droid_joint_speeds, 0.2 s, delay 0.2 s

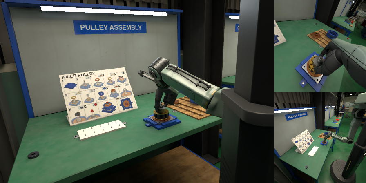R joints -54 -7 120 -36 -93 84, 420 264 73, 17 25 -95, 84 -54 0, 26, tips 20 25 148, 20 87 150, 8 54 76, -13 52 67. Torso joints 736. Base. Camera -370 215 352, 95 20 -23, 19 -98 -7

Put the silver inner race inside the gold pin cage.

[0.00, 0.00, -0.01, 0.00, 0.00, 0.00, 0.90, -0.009, -0.034, 0.011, -0.004, 0.029, 0.014, 0.000, 0.000, 0.000, 0.000, 0.000, 0.000, -0.001, 0.000, 0.000, 0.00]
